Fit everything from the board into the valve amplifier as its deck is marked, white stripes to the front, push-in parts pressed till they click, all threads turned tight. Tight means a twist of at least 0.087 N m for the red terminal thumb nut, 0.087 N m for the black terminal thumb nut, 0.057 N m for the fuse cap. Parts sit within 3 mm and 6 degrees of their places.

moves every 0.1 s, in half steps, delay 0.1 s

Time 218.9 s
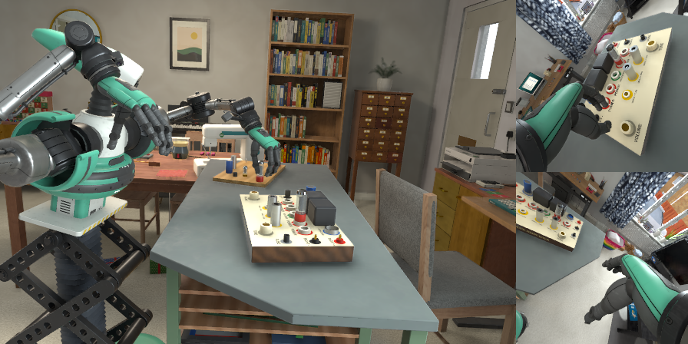C514 R442536439500600500599500485096t515488623i521606624m504606625r487607622l472604602e368544403 L507571549502600500419502558027t515474624i524433626m506432626r490459565l479460559e442530636

L482508613502506502500
L480506612502508502500
L481506611502508500500
L481506611500508500500
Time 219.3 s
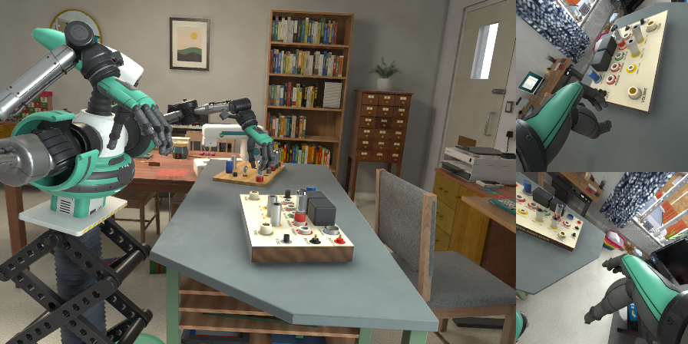C514 R442536439500600500599500485096t515488623i521606624m504606625r487607622l472604602e368544403 L503572573502600499422502562026t515474624i524433626m506433625r490459566l479461560e427539649

L483506611500508500500
L483506611502506502500
L483506611502506502500
L481506611502508500500
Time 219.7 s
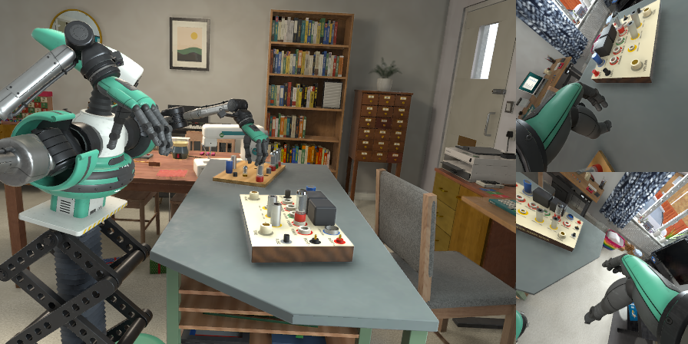C514 R442536439500600500599500485096t515488623i521606624m504606625r487607622l472604602e368544403 L499574597502600499425502566026t515474624i524433626m506433625r490459566l479461560e412546656

L481506611500508500500
L483508611500508500500e464522504
L483510611502506500500e471520502
L483514609502506500500e478518499
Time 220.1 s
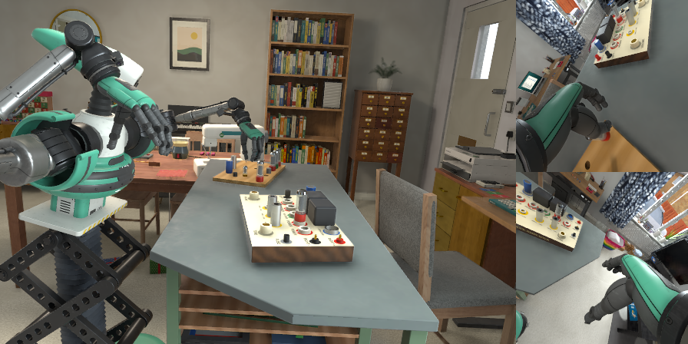C514 R442536439500600500599500485096t515488623i521606624m504606625r487607622l472604602e368544403 L495575621502600499429502570026t515474624i524433626m506433625r490459566l479461560e401551658

L484518605500508500500
L484526595500506500500
L487534577502504500500
L492534552502504500500
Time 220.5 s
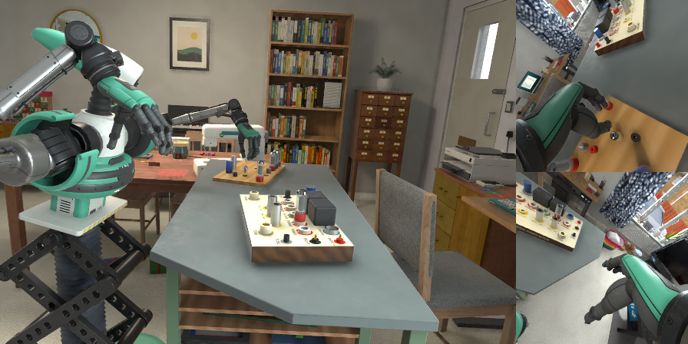C514 R442536439500600500599500485096t515488623i521606624m504606625r487607622l472604602e368544403 L491580643502600499432502574026t515474624i524433626m506433625r490459566l479461560e397554658

L497532524
L501524506
hold
L500502500
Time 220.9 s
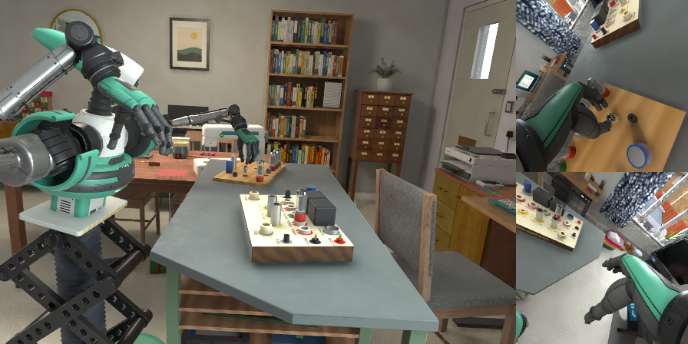C514 R442536439500600500599500485096t515488623i521606624m504606625r487607622l472604602e368544403 L490586651502600499434501575026t515474624i524433626m506433625r490459566l479461560e396554658

hold
hold
L500506500
L500516502
L500526502
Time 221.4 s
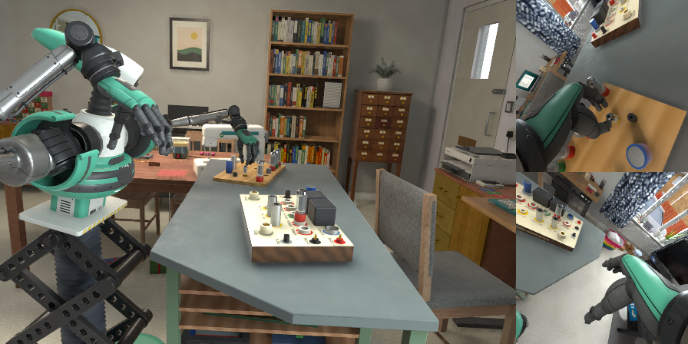C514 R442536439500600500599500485096t515488623i521606624m504606625r487607622l472604602e368544403 L490587651502600500434501575026t515474624i524433626m506433625r490459566l479461560e396554658

L502530502t500497500i500503500m500502500
L502526500t500495500i500506500m500508500
L500518500t500495500i500506500m500509500
L498510500t500495500i500506500m500505500
